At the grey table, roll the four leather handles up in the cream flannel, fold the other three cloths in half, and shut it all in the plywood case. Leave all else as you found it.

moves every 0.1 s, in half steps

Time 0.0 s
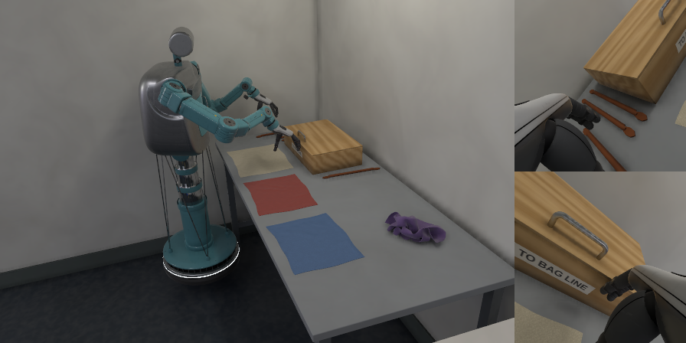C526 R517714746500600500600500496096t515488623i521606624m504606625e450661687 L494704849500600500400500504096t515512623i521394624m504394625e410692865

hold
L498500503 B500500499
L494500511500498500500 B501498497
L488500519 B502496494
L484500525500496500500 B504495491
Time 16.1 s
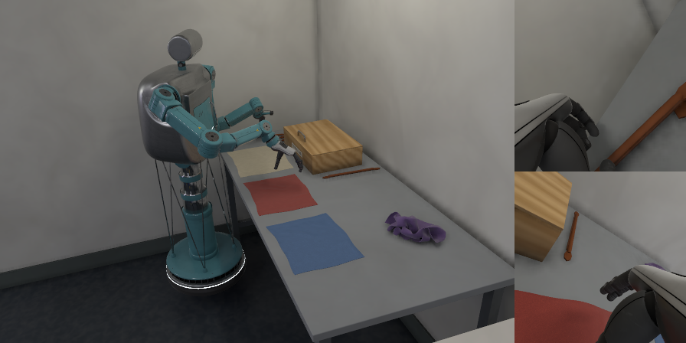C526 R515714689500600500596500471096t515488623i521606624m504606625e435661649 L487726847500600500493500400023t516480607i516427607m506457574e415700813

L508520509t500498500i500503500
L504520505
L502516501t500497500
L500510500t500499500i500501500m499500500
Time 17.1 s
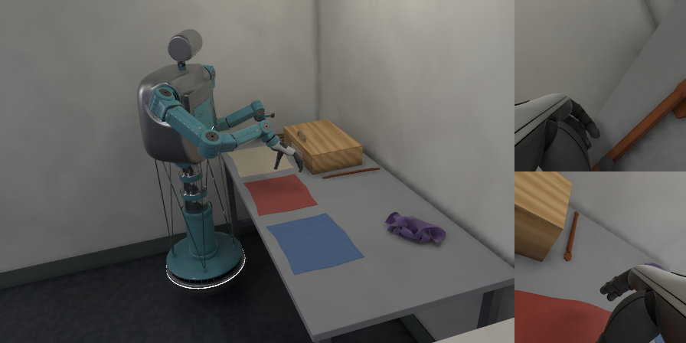C526 R515714689500600500596500471096t515488623i521606624m504606625e435661649 L488730848500600500494500400017t517476606i517431607m506457574e416700813

L498512499
L500520497
L500524497e493500502
L500526497e491498508
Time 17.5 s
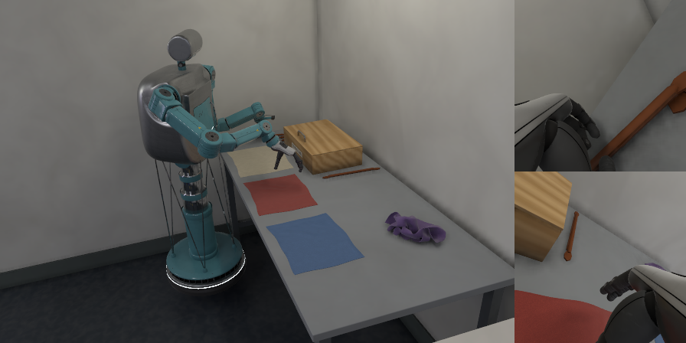C526 R515714689500600500596500471096t515488623i521606624m504606625e435661649 L488734848500600500494500400017t517476606i517431608m506457574e415700813

L498526499e490498513
L498520499e492498514
L498514499e494498515
Le497498510
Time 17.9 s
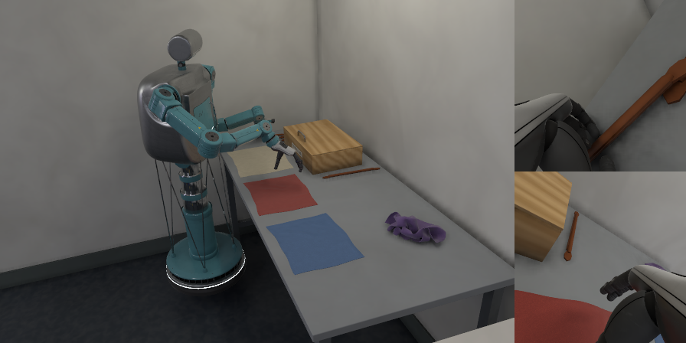C526 R515714689500600500596500471096t515488623i521606624m504606625e435661649 L488739848500600500494500400017t517476606i517431608m506457574e413699816

hold
hold
L500502500
hold
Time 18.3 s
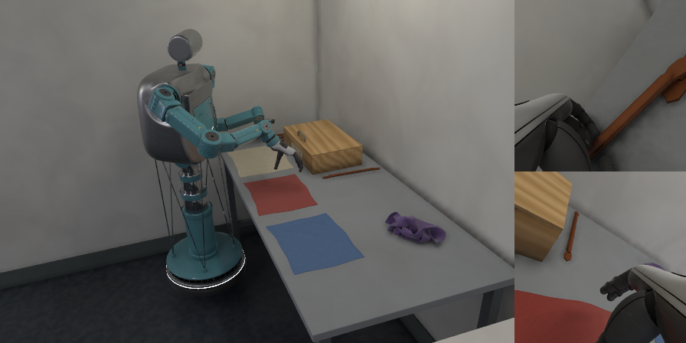C526 R515714689500600500596500471096t515488623i521606624m504606625e435661649 L488739848500600500494500400017t517476606i517431608m506457574e413699816

L500502500
L500502500
L500504500
hold
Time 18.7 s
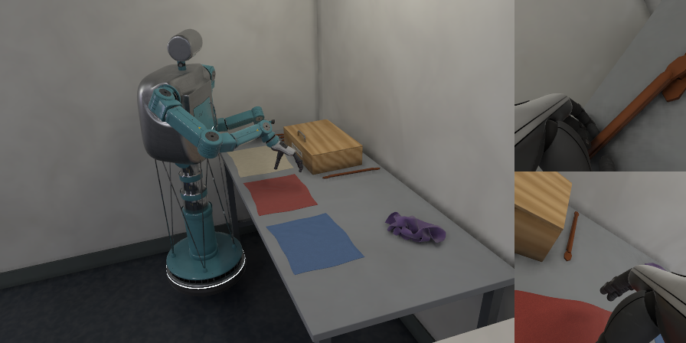C526 R515714689500600500596500471096t515488623i521606624m504606625e435661649 L488740848500600500494500400017t517476606i517431608m506457574e413699816

L500502500
hold
Lm501500500
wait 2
Lt500495500i500505500
hold
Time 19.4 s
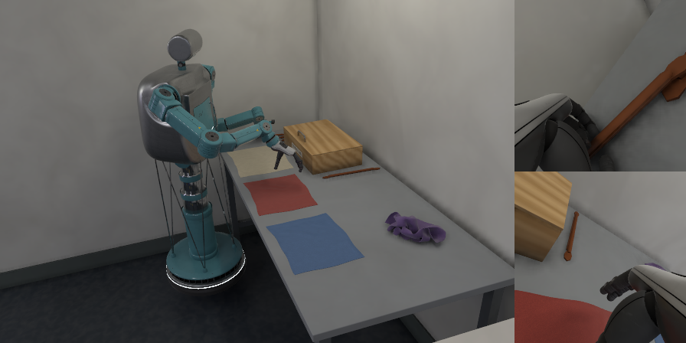C526 R515714689500600500596500471096t515488623i521606624m504606625e435661649 L488740848500600500494500400014t517474606i517433608m507457574e413699816

hold
Li500505500
Lt500499500i500505500
Lt500498500
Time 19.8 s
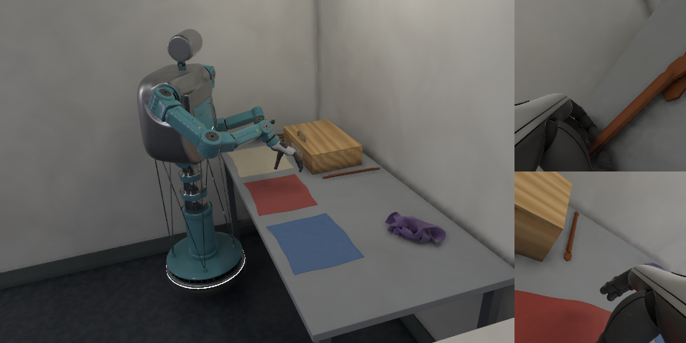C526 R515714689500600500596500471096t515488623i521606624m504606625e435661649 L488740848500600500494500400008t517470606i518438608m507457574e413699816

Lt500497500i500499500
Lt500496500i500499500
Lt500496500
hold
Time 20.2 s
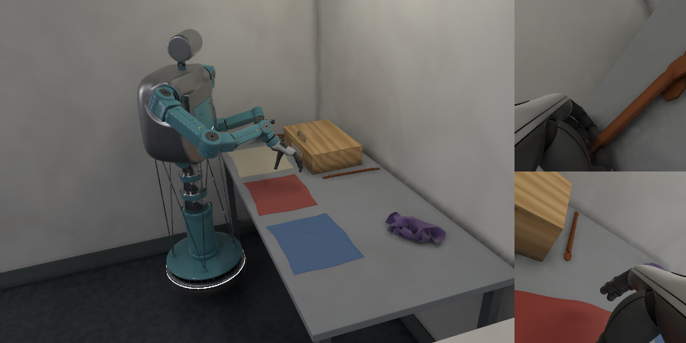C526 R515714689500600500596500471096t515488623i521606624m504606625e435661649 L488740848500600500494500400005t517467606i518438608m507457574e413699816

Lt500501500i500501500
Lt500500499i500503499m499500499
L500502500t501498498i501504498m500500497
hold
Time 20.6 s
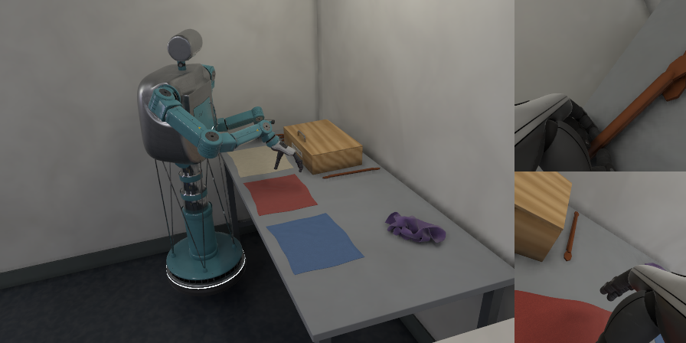C526 R515714689500600500596500471096t515488623i521606624m504606625e435661649 L488740848500600500494500400004t518467606i518440607m506457572e413699816

L500502500t501497499i501503499m500500497
Lm500500497
L500502500m500500497
Lt500497499m500500497
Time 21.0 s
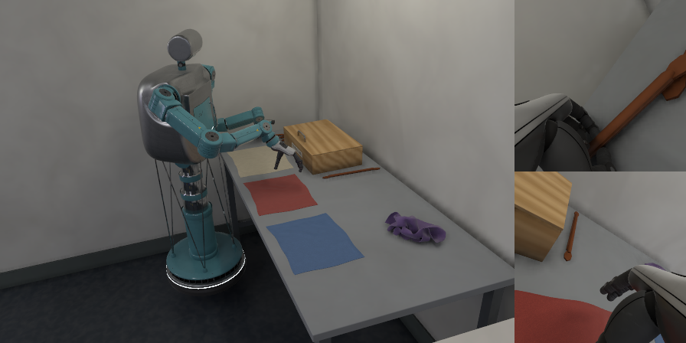C526 R515714689500600500596500471096t515488623i521606624m504606625e435661649 L488740848500600500494500400003t518466606i519440607m507457568e413699816

L500504500i500503499m500500497
Lm500500497
L500502500
hold
Lm500499499
hold
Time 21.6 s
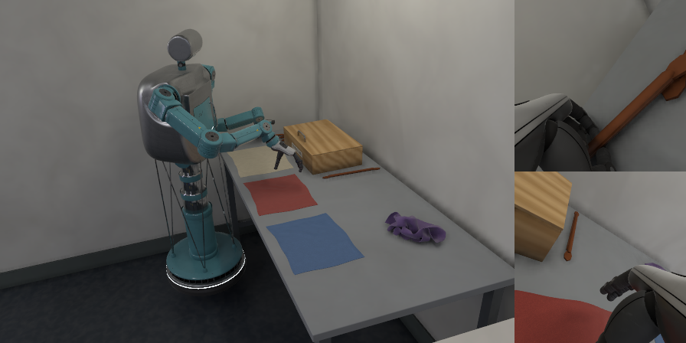C526 R515714689500600500596500471096t515488623i521606624m504606625e435661649 L488740848500600500494500400003t518466606i518440607m507456564e413699816

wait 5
L500504500
hold
hold
L500496500
L498490499e499498514
L500486500e500498523
